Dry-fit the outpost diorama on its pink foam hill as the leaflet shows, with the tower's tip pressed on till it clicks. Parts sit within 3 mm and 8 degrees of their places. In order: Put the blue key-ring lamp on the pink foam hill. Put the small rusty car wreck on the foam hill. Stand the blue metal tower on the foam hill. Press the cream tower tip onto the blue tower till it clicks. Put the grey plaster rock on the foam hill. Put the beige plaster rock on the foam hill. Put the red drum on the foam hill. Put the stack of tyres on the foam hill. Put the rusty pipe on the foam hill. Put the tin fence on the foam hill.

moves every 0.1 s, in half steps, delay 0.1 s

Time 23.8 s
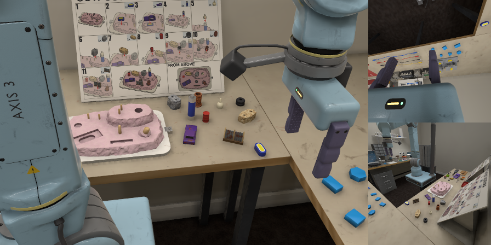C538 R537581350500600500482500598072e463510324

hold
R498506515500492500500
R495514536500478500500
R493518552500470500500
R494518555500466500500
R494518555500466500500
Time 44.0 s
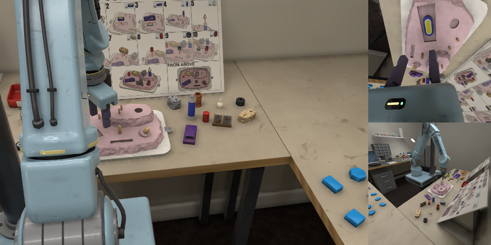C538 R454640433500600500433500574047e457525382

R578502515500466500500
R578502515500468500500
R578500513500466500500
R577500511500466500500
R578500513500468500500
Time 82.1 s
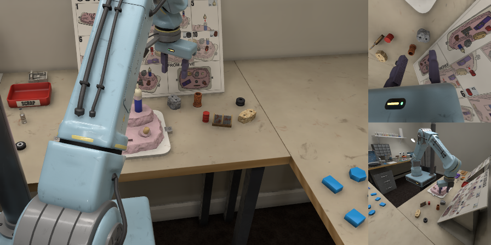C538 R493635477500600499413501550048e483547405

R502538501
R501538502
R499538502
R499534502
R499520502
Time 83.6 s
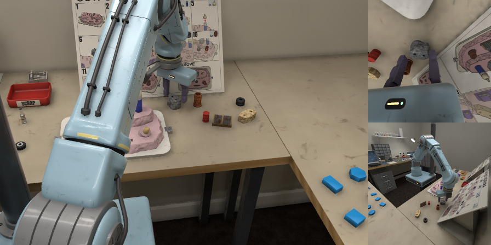C538 R493654478500600500415500553048e485556412

R500512500
R499504498
hold
R500500500500500500487
hold
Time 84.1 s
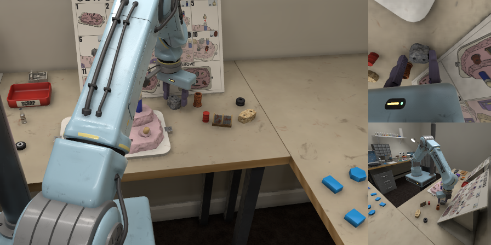C538 R493657478500600500415500553048e485557412

hold
hold
hold
R500500500500500500494
hold
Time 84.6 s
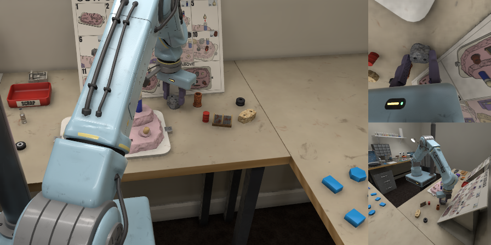C538 R493657478500600500415500553039e485557412

hold
R502484499
R502466499
R502458499
R500458500
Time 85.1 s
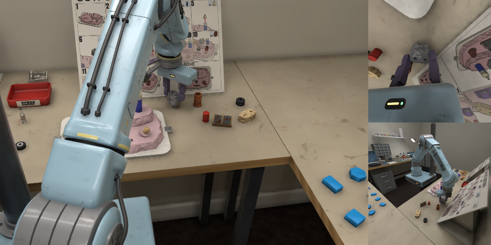C538 R494652478500600500415500553039e485556411

R497454497500504500500
R495444495501508502500
R495442495499508502500
R490444494498510501500
R471466491500518500500
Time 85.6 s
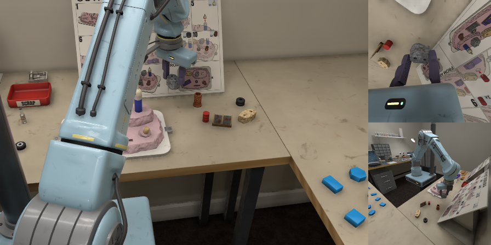C538 R493638477500600500418500557039e483549406

R452486490500526500500
R446496489500530500500
R445498486500530500500
R445498486500530500500
R444496484498530501500
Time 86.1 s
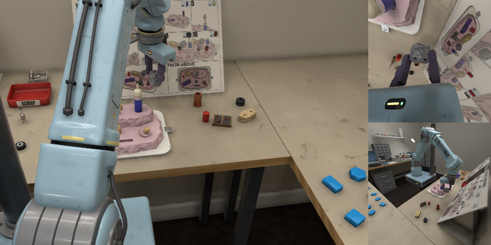C538 R480635474500600500435500576039e475543403

R448498474498532501500
R451498463500534500500
R451498455500538500500
R453498454500536500500
R470502458500524500500
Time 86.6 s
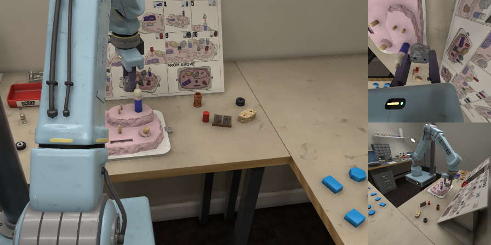C538 R466634465500600500463500593039e465537398

R488504462500514500500
R496506462498510501500
R496506462498508499500e487486481
R498508476499504498500
R499510490500502500500
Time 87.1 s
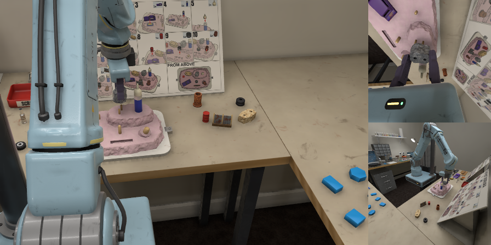C538 R462635454500600500475500597039e460532392

R503508497
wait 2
R500500500
hold
R499502498
R499506498
R499508498
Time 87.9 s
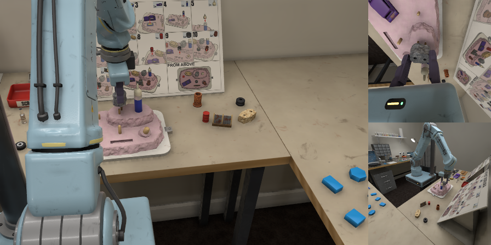C538 R463637454500600500476500597039e460532392

R499508498
R499508498501500498500
R500508500
R500504500500500500500
hold
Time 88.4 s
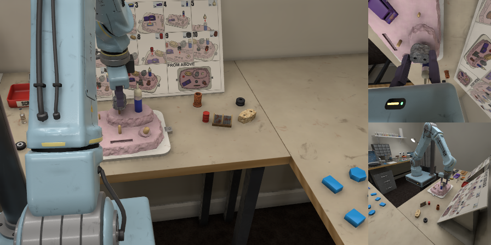C538 R462639453501600500475500597039e459533393

hold
hold
R500502500
R500506500
R500508500
R500506500
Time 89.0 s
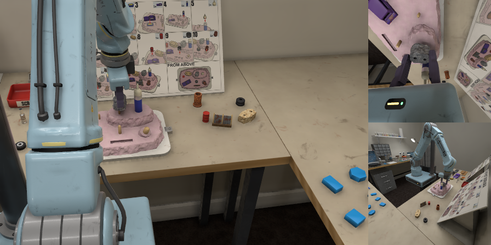C538 R463640453501600500475500597039e459533393

R500506500
R500506500
hold
hold
hold
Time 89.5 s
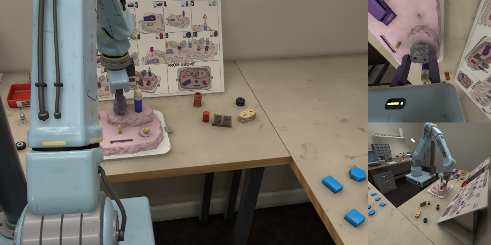C538 R463641453501600500476500597039e459534394

R500504500
R500508500
R500510500
R500508500
R500508500
R500508500
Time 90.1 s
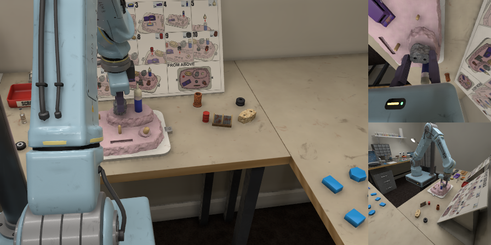C538 R463643453501600500476500597039e459535395

R500506500
hold
hold
R500502500500500500515
R500502500500500500507
hold
